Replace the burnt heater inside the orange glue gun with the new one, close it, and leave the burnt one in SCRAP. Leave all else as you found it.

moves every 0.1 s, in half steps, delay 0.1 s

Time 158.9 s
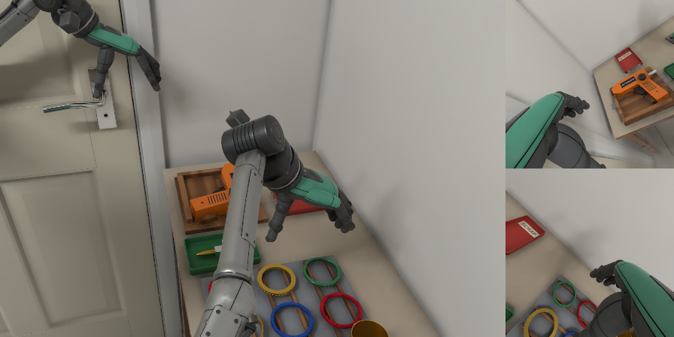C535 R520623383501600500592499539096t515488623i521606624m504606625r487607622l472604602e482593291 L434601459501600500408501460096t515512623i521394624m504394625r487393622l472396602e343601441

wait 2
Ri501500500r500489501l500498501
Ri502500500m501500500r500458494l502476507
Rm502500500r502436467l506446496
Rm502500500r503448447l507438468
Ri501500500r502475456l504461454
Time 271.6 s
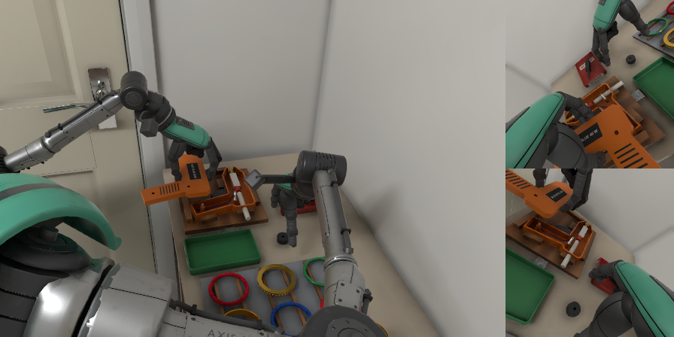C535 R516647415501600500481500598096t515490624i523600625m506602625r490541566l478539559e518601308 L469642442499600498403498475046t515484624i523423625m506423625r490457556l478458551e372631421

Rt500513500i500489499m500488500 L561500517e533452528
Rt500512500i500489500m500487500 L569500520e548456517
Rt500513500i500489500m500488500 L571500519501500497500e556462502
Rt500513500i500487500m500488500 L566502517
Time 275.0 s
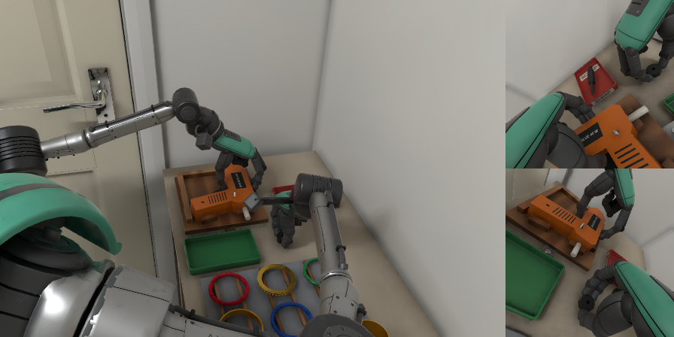C535 R516658414501600500481500598020t515529624i523565625m506564625r490540565l479539559e517604307 L492652448501600497403500476056t515489624i524418626m506418625r490457556l478459551e389620422

Rt503525491m499487495 Lt500508500r500501504l501501504
Rt502521493i498490497m500489496r500500497 Lr500503504l501502504
Rt502518494i498491497m500490496r500500497l501501498 Lr500501505l501502503
Rt501514495i499493498m500492497l501501498 Lt500501500
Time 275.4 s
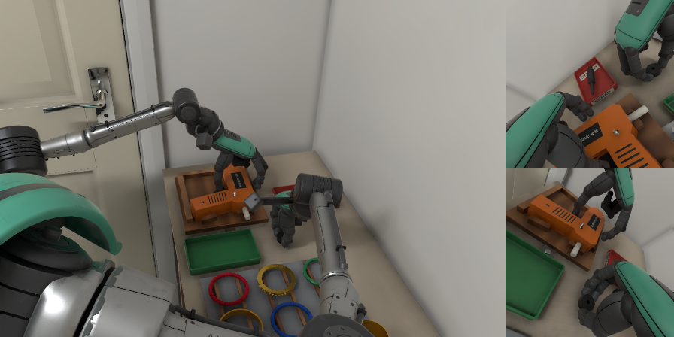C535 R516658414501600500481500598017t515531624i524563625m506563625r490540561l479539556e517604307 L492652448501600497403500476070t515498624i524412625m507413625r490460563l479462557e389620422

Rt501511497i499495499m500494498r500500497l501501498 Lt500499500l500500502
Rt501508498i499496499m500495498r500501497l500500498 Lt500498500
Rt501506499i499497500m500496499l500500498 Lr500500501
R500494500t500504499i500498499m500497499l500501498 L500492500t500497500l500499501
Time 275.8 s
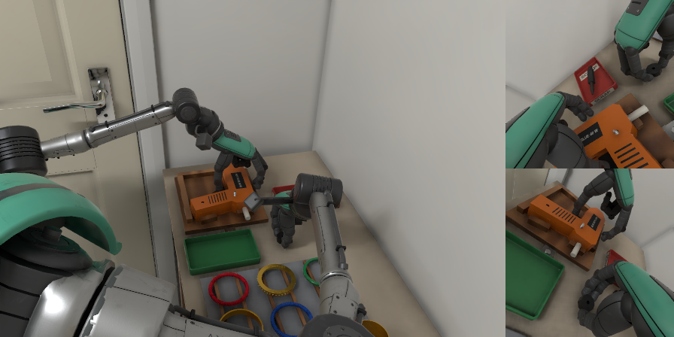C535 R516658414501600500481500598019t515530624i524564625m506563625r490541558l479540553e517604307 L492652448501600497403500476070t515497624i524412625m507413625r490460566l479462559e389620422

R500482500t500503500i500499500m500498500r499502499l500501499 L500480500t499496500
R500462500t500502500m500499500r499501501l500500501 L491466495499498498500t500497500
R500444500r500500502l500499502e507478501 L472458489500492500500
R494432505498492501500t500502499i499499500r500499503l500499503e509476509 L447464477500484500500
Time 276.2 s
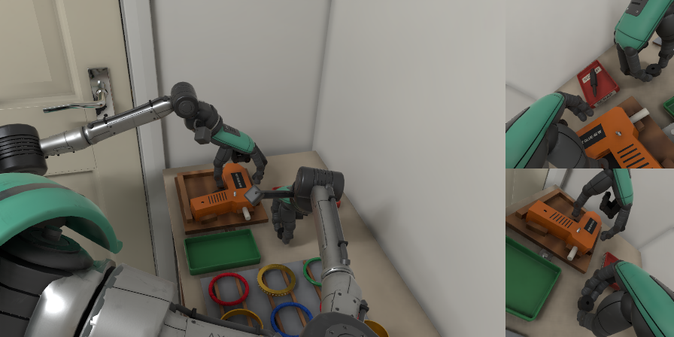C535 R516653414501600500481500598020t515529624i524564625m506564626r490542558l479541553e517603307 L491648448501600497403501475067t515494624i524412625m507413625r490460566l479461559e388620422

R483428515498480501500t500501499r500499503 L425476467500476500500e429526518
R469442528501462502500l501500502 L409488462501472502500e415524521
R457464540501446502500t500501500i500500499r500500502l501500502 L402490458501470502500e416522514
R450488548501434502500t500505499i500499499m500498499 L402492456499470503500
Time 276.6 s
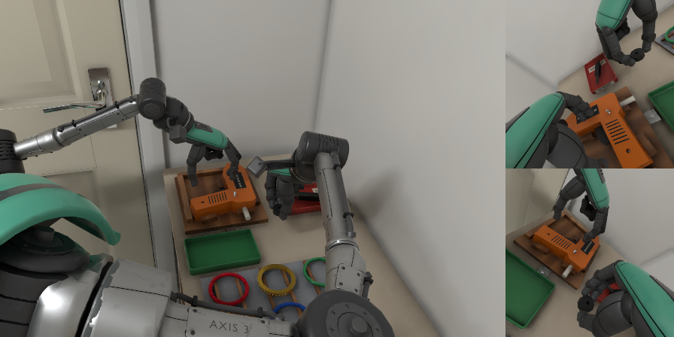C535 R512641418500600500464500593021t515528624i523564625m506563626r490541561l479540555e518600312 L476643441502600499409501459066t515494624i524412625m507413625r490460566l479461559e375624426

R446496550501430502500t501509498i500497499m500496498r500501499l500500499 L402492456499470503500
R446498550500432500500t501512497i500495499m500495498r500500497l500500498 L402490458500470504500
R446498550500432500500t501512497i499494499m500494498 L402490458500470504500
R448498549502432499500r500501497l501501498 L405490459502470504500
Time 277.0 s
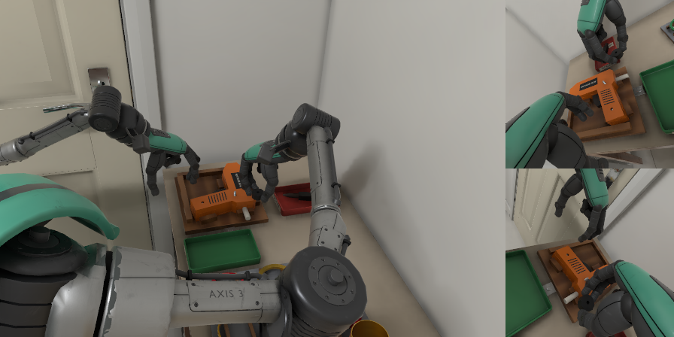C535 R502640428500600500425500566018t515530624i524564625m506563625r490541560l478540555e515603330 L456641433502600500420501441066t515494624i524412625m507413625r490460566l479461559e360630425

R450500548503434501500t501510498r500501497l501501498 L413492462501472502500
R458504538501446502500t500508498i499496499m500495498l500501498 L430494469499478503500
R474514524500466500500t500506499i500497500m500497499r500501498l500501498 L449496478499484503500
R489516510502484499500t500504499i500498500m500498499 L470496488499490503500
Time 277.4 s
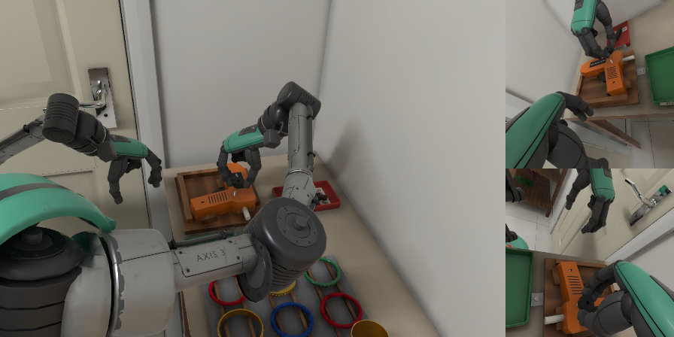C535 R492641437499600500405500530018t515530624i523564625m506563625r490542557l479541552e506602350 L440640426501600500431501427066t515494624i524412625m507413625r490460566l479461559e349633422

R499510503t500503499r500500501l500500501
R502502499500500500500t500502499i500499499m500499499r500499502l500499502
Rr500499503l500499503
Rt500502500m500499500r500499503l501499503
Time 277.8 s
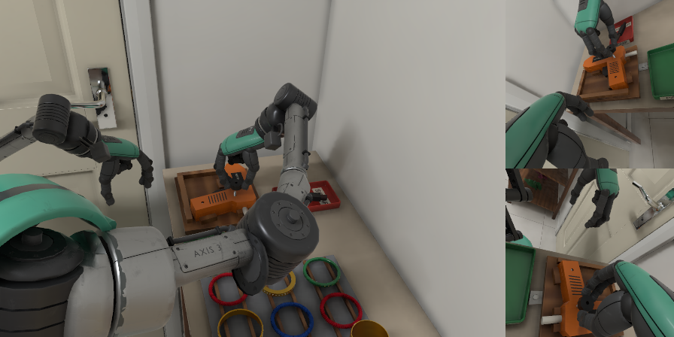C535 R491643438500600500404500526020t515529624i524564625m506563625r490542558l478541553e504602353 L437639425500600500434500425066t515494624i524412625m507413625r490460566l479461559e348633422

R500500500t500505500m500498500r500499503
R498506501t501509498i499496499m500496499r500500501
R497512504t501511497i499495499m500495498r499501498l500501498
R497514504t501507498i499496499m500496498r500500497
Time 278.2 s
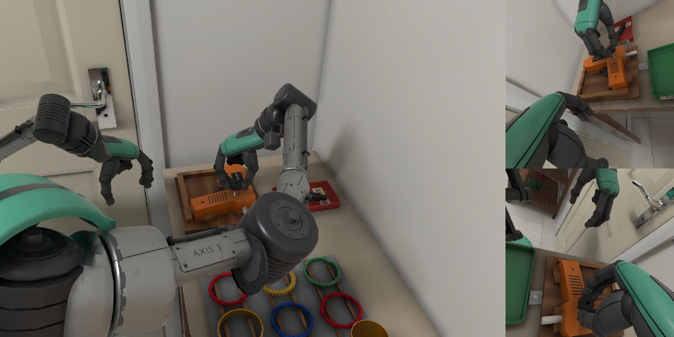C535 R491644438500600500404500527018t515530624i524564625m506563625r490541561l479540555e504602354 L437639425500600500433500425066t515494624i524412625m507413625r490460566l479461559e348633422

R498512501t500504499i499497500m500497499r500500497
R499510498t500503499i499498499m500498499r500501499
R499508498t500502500i500499500r500501501
R500508500m500499500r500500502l500499501
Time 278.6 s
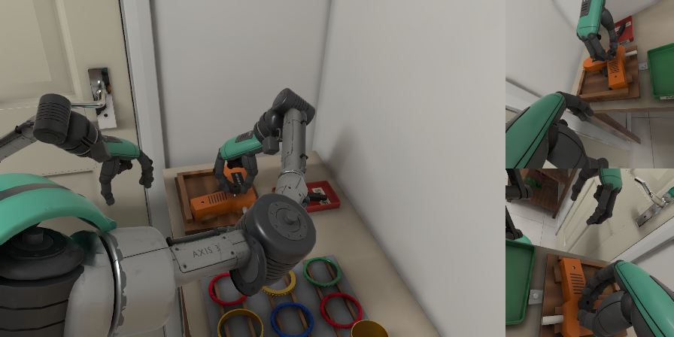C535 R491646438500600500404500527020t515529624i523564625m506563625r490542559l478541553e504603354 L437639425500600500433500425066t515494624i524412625m507413625r490460566l479461559e348633422

R500508500r500499502l500499502
R500506500t500502499r500499502
Rl501500502
Rr500500502
Rt500501500i500499500
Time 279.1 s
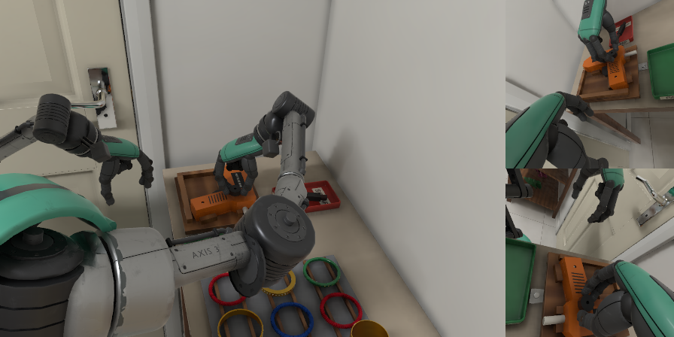C535 R491647438500600500404500527020t515529624i524564625m506564626r490541561l479540556e503604354 L437639425500600500433500425066t515494624i524412625m507413625r490460566l479461559e348633422

Rt500503499l500499501
R500500500500512500500t500505499i499498499m500498499l500499500
R501502497500534500500i499497499r500500499l500500499e522506463
R501502497499564498500
R500502496499592498500t501506499m500497499r500500498
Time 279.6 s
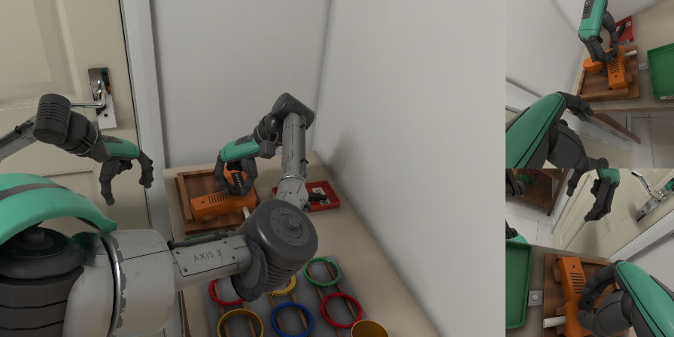C535 R491647438500600500407500536019t515529624i524564625m506563625r490541562l479539556e505604351 L437640425500600500433500425066t515494624i524412625m507413625r490460566l479461559e348633422

R501502497499610498500t502507499i499496499m500495499r500501497l500501498
R499504498499614498500
R497504499499612498500t502506499m500496499r500501497l500501498e506530448 L500500500
R497504499501612497500t502504499i500497499m500497499e491544471
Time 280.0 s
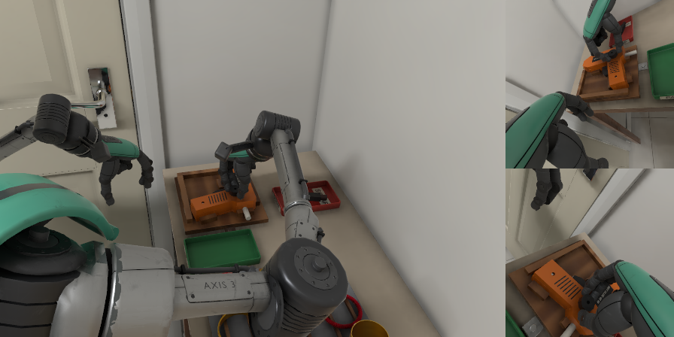C535 R491647438500600499460501591019t515530624i523564625m506563625r490542559l478541554e512608333 L437639425500600500433500425066t515494624i524412625m507413625r490460566l479461559e348633422

R497504499501614497500t502503499m500498499r499500500
R498504501498616496500t502502500i500499500m500499500r499499502l501499501
R498504501498618496500r500499503l501499502
R498502501498620496500
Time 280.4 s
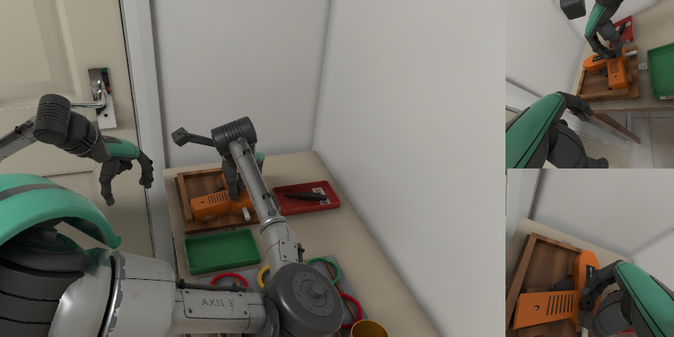C535 R491647438500600500526500597019t515529624i524564625m506563625r490542559l478541553e510613333 L437640425500600500433500425066t515494624i524412625m507413625r490460566l479461559e348633422

R498500501500620496500r500500502l500500502e454512580
R499500503498620496500
R501500502498610496500t501502499r500500502
R496498502498588496500l501499501e442498570
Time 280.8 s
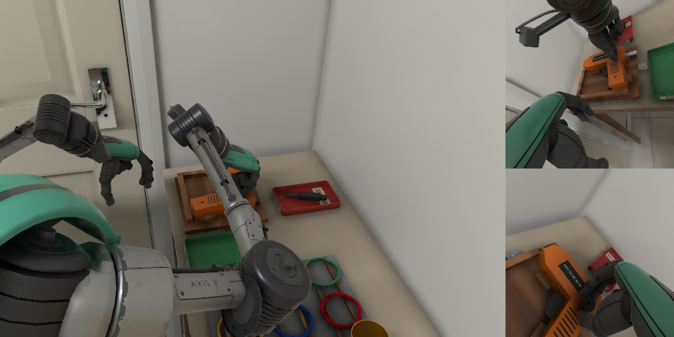C535 R491647438499600501588500547020t515528625i524564625m506563626r490541561l478540556e501616348 L437640425500600500433500425066t515494624i524412625m507413625r490460566l479461559e348633422

R498498501498562496500e478468551
R500498500499532498500l501499501
Rt501502500i499500500r500499501l500500501
R500498500498502501500t501503500m500498499
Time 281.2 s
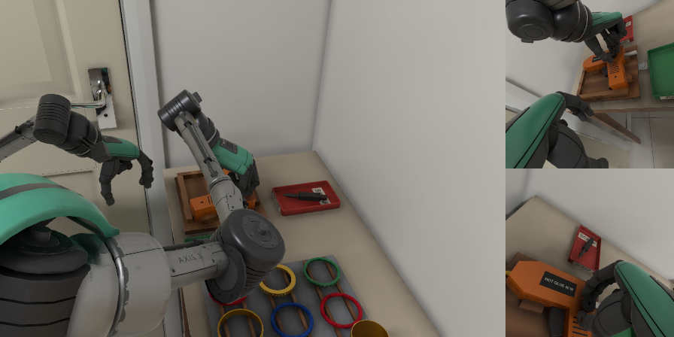C535 R490647438500600501600500502021t515528624i524564625m506564626r490541563l479539557e495613358 L437640425500600500433500425066t515494624i524412625m507413625r490460566l479461559e348633422

hold
Ri501499500
R499500498i501499500
Rt500501500m500499500
Rt500499500i499500500m500501500
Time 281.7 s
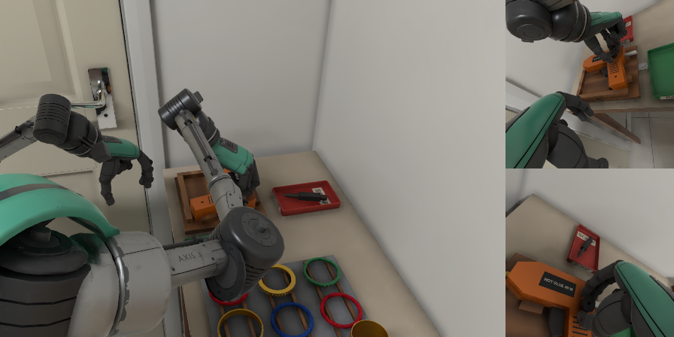C535 R490647438500600500600500501021t515528625i524564626m506564626r490540564l479539558e494613358 L437640425500600500433500425066t515494624i524412625m507413625r490460566l479461559e348633422

Rt500498500i499501500
R500500500t500498500i499503500m500502500
Rt500497500i500503500m500503500
Rt500495500i500505500m500506500
Rt500497500r500500501l500500501
Rr500500502
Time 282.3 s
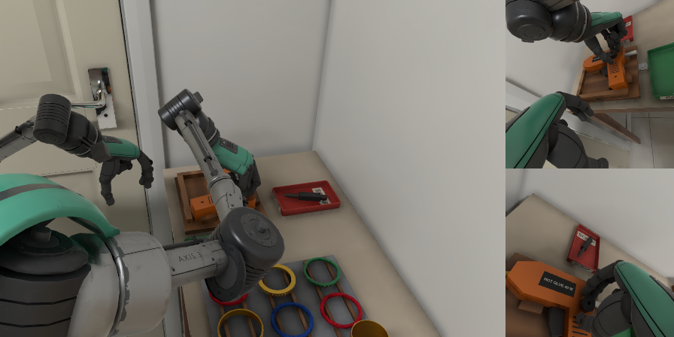C535 R490647438500600500600500501029t515524625i523568626m506568626r490540564l479539558e494613358 L437640425500600500433500425066t515494624i524412625m507413625r490460566l479461559e348633422

Ri501501500l500500502
R500498500500498500500
R500498500500482500500
R500498500500460500500e531492472
